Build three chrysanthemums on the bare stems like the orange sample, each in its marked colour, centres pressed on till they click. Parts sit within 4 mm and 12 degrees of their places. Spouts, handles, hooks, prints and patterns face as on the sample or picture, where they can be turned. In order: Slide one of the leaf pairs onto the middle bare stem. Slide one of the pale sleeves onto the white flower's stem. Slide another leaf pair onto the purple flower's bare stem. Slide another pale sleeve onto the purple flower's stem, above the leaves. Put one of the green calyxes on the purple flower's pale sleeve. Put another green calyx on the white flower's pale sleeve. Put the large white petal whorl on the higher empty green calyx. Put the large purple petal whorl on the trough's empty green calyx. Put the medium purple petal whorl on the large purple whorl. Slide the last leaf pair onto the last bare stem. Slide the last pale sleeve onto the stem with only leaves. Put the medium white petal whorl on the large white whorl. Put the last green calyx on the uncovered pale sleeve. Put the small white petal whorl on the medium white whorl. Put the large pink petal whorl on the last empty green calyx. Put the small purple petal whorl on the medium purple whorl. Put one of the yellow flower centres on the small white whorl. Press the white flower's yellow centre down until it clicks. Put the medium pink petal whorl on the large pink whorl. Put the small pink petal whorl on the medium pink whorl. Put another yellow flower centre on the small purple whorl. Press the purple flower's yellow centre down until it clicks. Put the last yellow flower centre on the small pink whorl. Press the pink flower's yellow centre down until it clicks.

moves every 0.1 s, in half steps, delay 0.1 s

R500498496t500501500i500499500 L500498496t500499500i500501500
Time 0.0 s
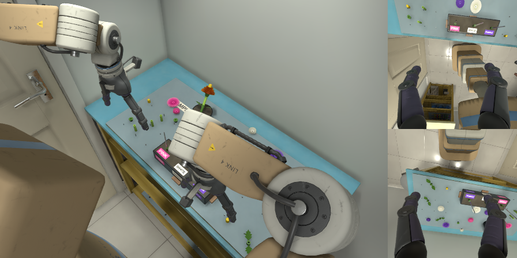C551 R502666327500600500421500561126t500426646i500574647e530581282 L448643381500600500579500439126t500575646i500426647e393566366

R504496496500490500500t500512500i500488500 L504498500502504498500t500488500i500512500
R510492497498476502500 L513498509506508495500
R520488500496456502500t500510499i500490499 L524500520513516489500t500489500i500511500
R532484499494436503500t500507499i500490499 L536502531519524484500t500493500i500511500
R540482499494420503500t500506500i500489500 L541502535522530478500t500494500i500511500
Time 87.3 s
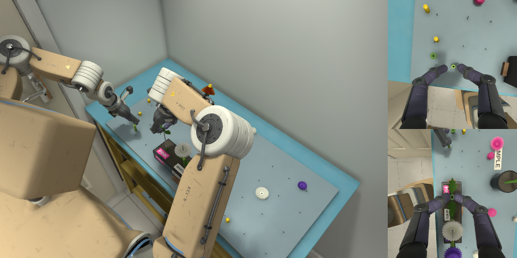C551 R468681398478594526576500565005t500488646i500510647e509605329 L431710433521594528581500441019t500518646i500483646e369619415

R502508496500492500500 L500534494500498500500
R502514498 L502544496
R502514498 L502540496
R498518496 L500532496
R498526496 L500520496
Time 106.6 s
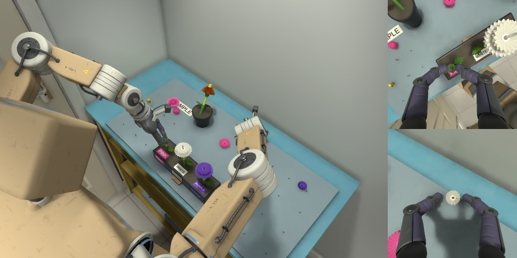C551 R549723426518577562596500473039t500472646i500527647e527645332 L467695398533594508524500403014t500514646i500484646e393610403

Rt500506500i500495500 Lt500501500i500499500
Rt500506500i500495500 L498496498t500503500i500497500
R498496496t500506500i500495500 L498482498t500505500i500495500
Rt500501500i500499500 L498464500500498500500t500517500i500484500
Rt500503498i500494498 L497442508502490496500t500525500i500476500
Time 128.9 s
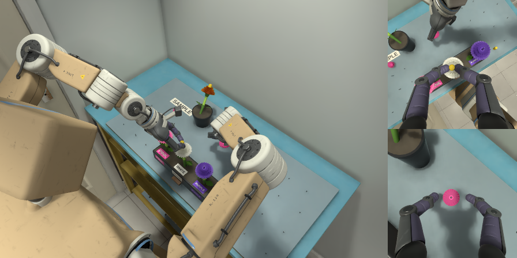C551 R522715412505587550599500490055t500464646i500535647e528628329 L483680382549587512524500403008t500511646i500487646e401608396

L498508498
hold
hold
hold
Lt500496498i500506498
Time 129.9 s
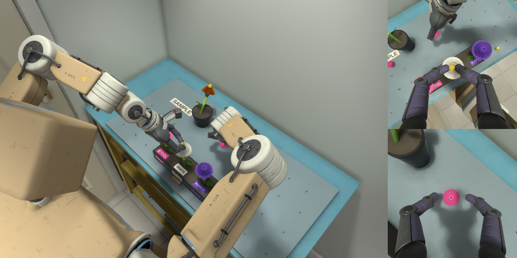C551 R522715412505587550599500490055t500464646i500535647e528628329 L483681381549586513525500403012t500514645i500486646e402608395

L498478498t500508501i500493501
L498480500t500503501i500498501
Li500501500
Lt500499500
Li500501500
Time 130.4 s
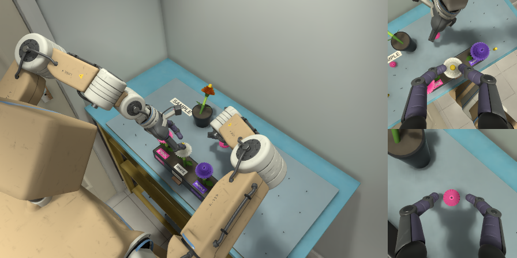C551 R521715412505587550599500490055t500464646i500535647e528628329 L483678382549586513525500403022t500519646i500481647e401606395

hold
R498500498 Lt500494500i500505500
R496510498 L498496498498500506500
R496522498 L498498498497500510500t500494500i500505500
R496526498 L500498500497500512500t500494500i500505500
R496526498 L500498500497500512500t500494500i500505500
R496518500e502526504 L498498498497500512500t500494500i500505500
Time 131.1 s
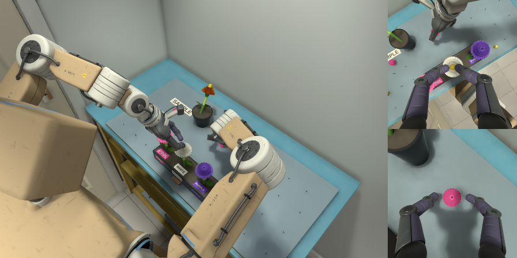C551 R521720412505587550599500490055t500464646i500535647e528631330 L483678382542590511525500403007t500511646i500488647e404606392

R498512498e504528504 L498498500497500510500t500495500i500505500
R498504498e502516502 L500498500497500512500i500505500
Re498508504 L500498500497500510500i500501499
L498504498500500506500t500490496i500513494
L496508498500498502500t500495498i500506498
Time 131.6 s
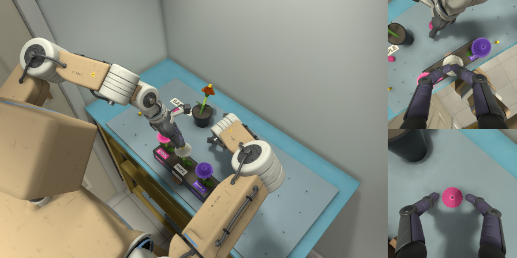C551 R521723412505587550599500490055t500464646i500535647e529634330 L483678382534594509525500403000t500506647i500492647e407606388

L496512500i500506498
L496518500t500489494i500517492
L496522500t500493497i500512495
L496526500t500494498i500510496
Lt500494498i500511496
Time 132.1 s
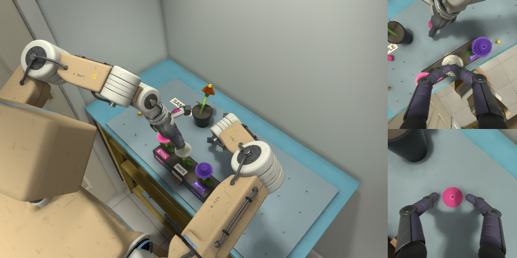C551 R521722412505587550599500490055t500464646i500535647e529634330 L483679381534594509526500403000t500504645i500491647e407606389

Lt500495498i500510496
R500498500
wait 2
L496524502
Rt500505500i500495500 L496516502t500498499i500508498
L496500502t500509501i500497500
R498496500500498498500t500505500i500495500 L493490513t500520502i500485501
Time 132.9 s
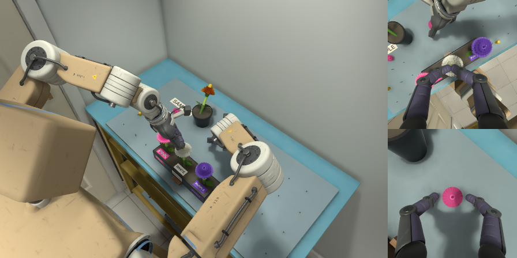C551 R521723412505587550599500490053t500465646i500535647e529635330 L483679381534594509526500403000t500504645i500491646e408607389

Rt500505500i500495500 L491482535500496498500t500522501i500480501
Rt500505500i500495500 L485486561500492496500t500520500
Rt500505500i500495500 L481502585502490494500t500509500
Rt500502499i500498499 L482520597502488494500t500502500
R498498498t500504498i500493498 L482530601502488494500
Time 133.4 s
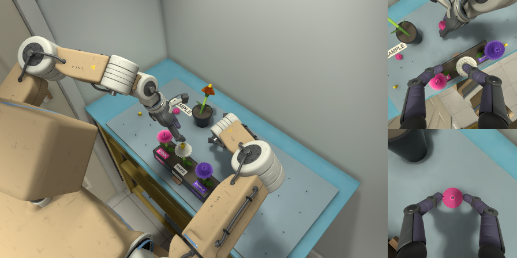C551 R521723412505587550600500491040t500472647i500529647e529634330 L481679396535593511531500405041t500530646i500472647e402608395

R498490498t500505498i500491497 L482534599502488494500
R498476498t500506499i500491498 L482536599505488492500
R488458495 L482538597505488492500
R475442492 L482540595502488494500
R457434488 L483542591502488494500
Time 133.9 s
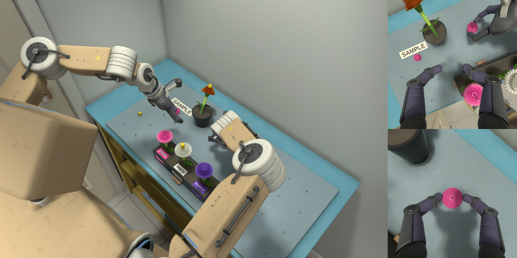C551 R520717412505586550600500491038t500472646i500527646e529629328 L477689422538591517541500409041t500529646i500472647e396616405

R443430485 L483546591504488494500
R429426482 L482550593505486492500
R425428480 L483552589505486492500
R424430478 L485556581504488494500
R426436478498502502500 L488554567504490494500
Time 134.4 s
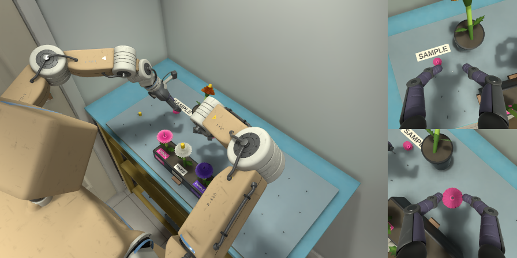C551 R506701408505586550600499491038t500473646i500527646e525619327 L474700444540589523550500413041t500529646i500472647e394625409

R424434478 L492552550504492494500
R421438480 L494544530502494496500
R418440477 L497536514502496498500
R418444477 L498522504502496498500
R420452477500500500500 L498510498
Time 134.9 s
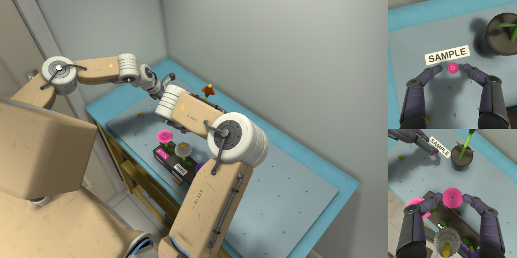C551 R486685403505587550599500490038t500473646i500527646e515607328 L472713456541587527555500417041t500529646i500472647e396636411

R424464478
R437482481
R455502486 L500498496
R473516492
R490516495
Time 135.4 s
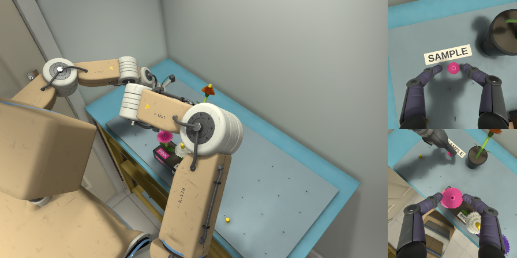C551 R468679398505587550599500490038t500473646i500527646e503602330 L472715456541587528556500417041t500529646i500472647e396637411

R498510496
hold
hold
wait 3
R502498496 L500496494
hold
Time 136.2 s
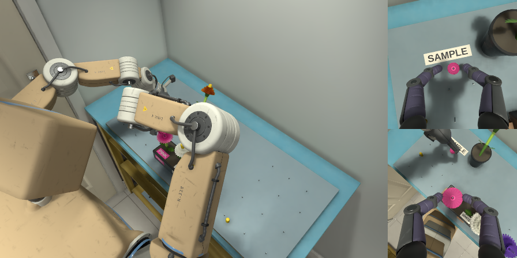C551 R467681398505587550599500490038t500473646i500527646e503603330 L472715456541587528556500417041t500529646i500472647e396637411

hold
hold
R500504498 L498510494
R502510498 L500522494
R502514498 L500528494
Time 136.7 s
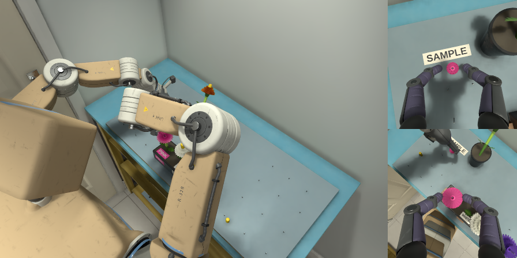C551 R468682398505587550599500490038t500473646i500527646e503603331 L472717456541587528556500417041t500529646i500472647e396637411

R500512498 L500524496
R498512496 L498518496
R498514496 L498512496
R500516496
R502516498
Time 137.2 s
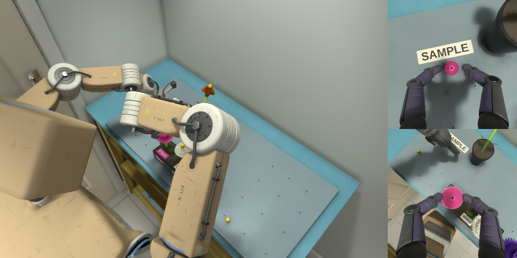C551 R468686398505587550599500490038t500472646i500527646e503606332 L472722456541587528556500417041t500529646i500472647e397641411

R502514498
R500510496
R500504496
hold
hold
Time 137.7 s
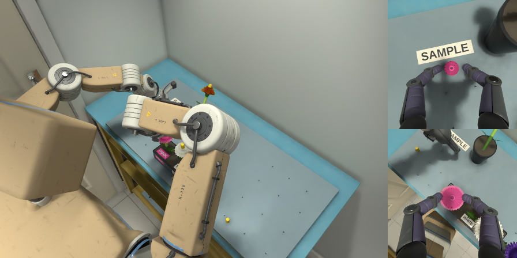C551 R468689398505587550599500490038t500472646i500527646e503607333 L472722456541587528556500417041t500529646i500472647e397642411

Rt500503499i500497499 Lt500495500i500505500
R500498498500498500500t500501500i500499500 L498498496500498500500
Rt500498500i500502500 Lt500495500i500505500
R500494498t500496500i500504500 Lt500495500i500505500
R500480498t500492500i500509500 Lt500495500i500505500
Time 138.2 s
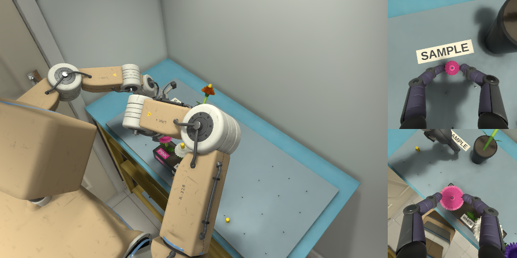C551 R468689398505587550600500491041t500470646i500528646e504608333 L472722455541587528557500418030t500523646i500476647e397642411

R502464494500500500500i500507500 Lt500495500i500505500
R509446485496500500500 Lt500498499i500505498
R523434470490500501500t500499500 L500494498t500495498i500509497
R540440449486500501500 L500482496
R558456428484500501500e551468446 L498466494t500493498i500509498
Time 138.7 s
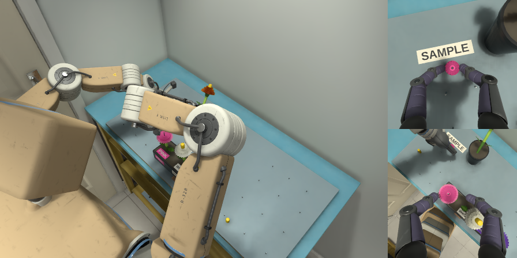C551 R472677393504589545600500491056t500463646i500535646e508600326 L472721456541587528557500418026t500521646i500479646e397641411

R567476417484502503500 L497446484500504500500
R571490412482502503500 L496432472500508500500
R569506411482500501500 L494428453500512500500
R567514413482500501500 L491428437500514500500
R567522415482500501500 L492430427500514500500
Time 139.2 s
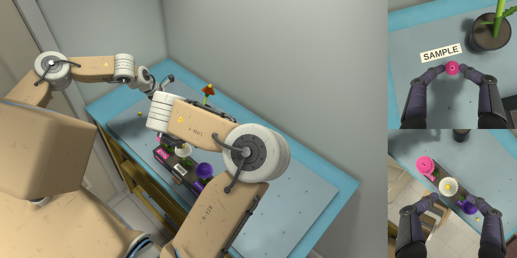C551 R490675371503595532600500490056t500463646i500536646e524598311 L471706447544586526550500414026t500521646i500479647e390629412

R567530417482500503500 L490432421500514502500
R567538417482502503500 L491438417498516502500
R563544423482502501500e546526456 L491442415498516502500
R558552425482500501500e541530459 L491444413498514500500e485454487
R554556430484500501500e539536465 L489448413498514500500
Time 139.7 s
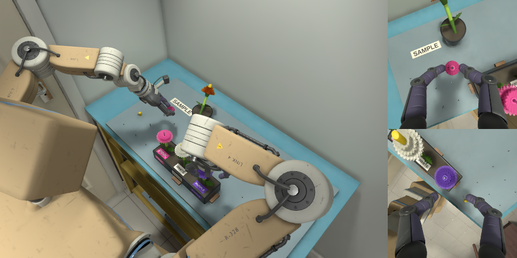C551 R507686351501599517599500490056t500463646i500536646e538605297 L470690426546586520539501408026t500521646i500479647e384616410

R551566436484500501500 L489452411498516502500
R547576444484500501500 L489456411500514502500
R534578457484500501500 L491462415500514500500
R523574468486502499500 L492470423498512500500
R511562483490502499500 L493484439498510500500
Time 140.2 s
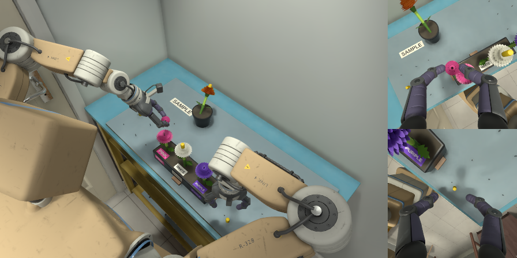C551 R518705337500600504599500490056t500463646i500536646e546617294 L468680404548586514528501404026t500521646i500479647e382607406

R505550492492500499500 L492496453498508502500
R500532498 L494504473
R498518498 L497508490
hold
R496500500
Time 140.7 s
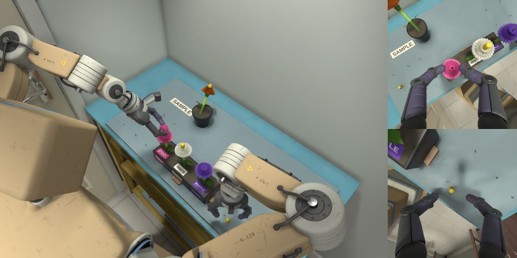C551 R519714336500600500599500490056t500463646i500536646e547622297 L467681398548587512524500403026t500521646i500479647e383607405

hold
L496498500
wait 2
R496496500 L496498500
L496498502
R496496500
hold
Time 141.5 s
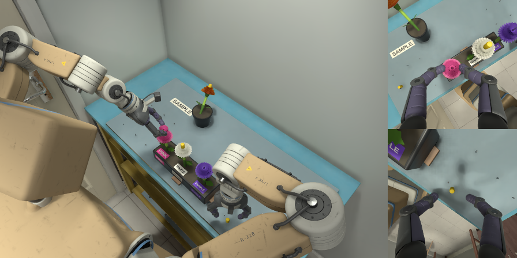C551 R519714336500600500599500490056t500463646i500536646e547622298 L467681398548587512524500403026t500521646i500479647e383607406

hold
R496498500t500506500i500495501 L496504500
Rt500512500i500488501 L494510502
R498502500t500512499i500488500 L496514502
R498504500t500511500i500488500 L496512500
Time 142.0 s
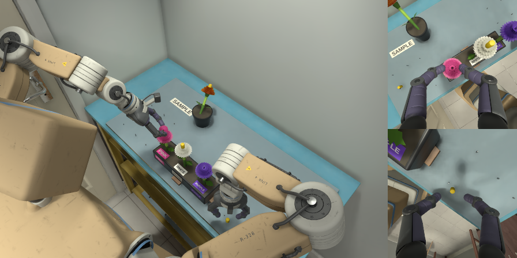C551 R518714337500600500599500490041t500471646i500529647e547622298 L467683399548587512524500403026t500521646i500479647e383608406

R496508498t500504499i500494498 L498512498
R496510498t500504500i500496500 L498512498
R498514500t500503499i500495499 L498512498
R498516500t500502500i500499500e499506508 L496510498
R496516500t500503499i500496499 L496506500
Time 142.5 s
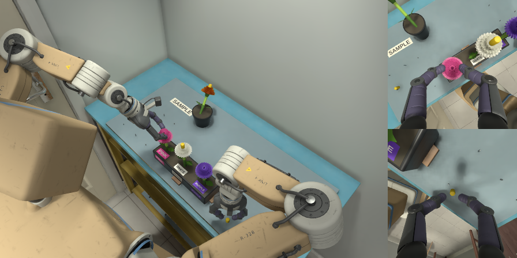C551 R518718337500600500599500490021t500480645i500519646e547624299 L467687398548587512524500403026t500521646i500479647e384610407

R498514498t500500501i500501501
R498514498 L498500500
R498512498
R498508500
hold
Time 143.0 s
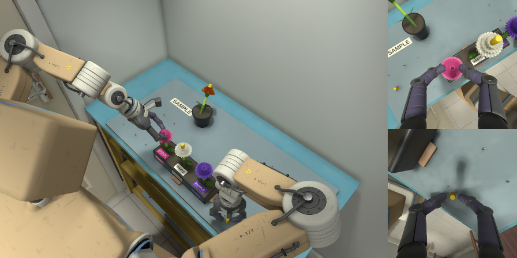C551 R518722337500600500599500490022t500480646i500519647e548626300 L467687398548587512524500403025t500521646i500479647e384611407

R498500500
hold
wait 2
Rt500506500i500494500 Lt500497499i500505499
R498496498500498500500 L496500500500498500500t500499500i500501500
Rt500506500i500494500 Lt500502500i500498500
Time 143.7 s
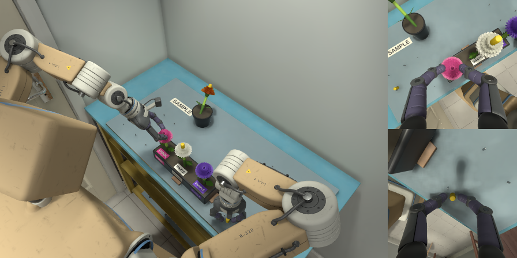C551 R518722337500600500600500490014t500485646i500516647e548627301 L467687398548587512525500403026t500522646i500479647e384611407

Rt500506500i500494500 L498498500t500504500i500495500
R496498500t500506500i500494500 L498486500t500507500i500492500
Rt500502499i500496499 L496474504t500507500i500491500
Rt500505497i500491496 L482476523500498498500t500504500i500495500
R498494498i500490495 L466488547500496498500t500501500i500499500
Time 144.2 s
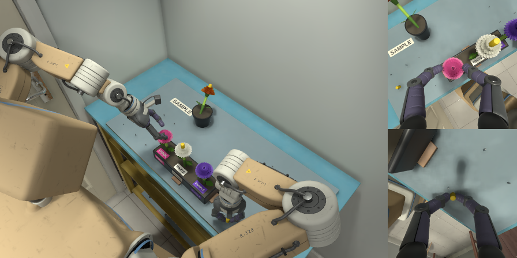C551 R518722337500600500600500490008t500488647i500512647e548627301 L466684400548587513525500403043t500530646i500471647e382609407

R498482500t500508497i500490496 L454506568500494500500t500499500
R496464502 L450522576500494500500i500501500
R494442503500502500500 L449532580500492500500
R491422507500506500500 L449534580502492500500e450528520
R484410519500510500500 L449536578502494500500e457528517
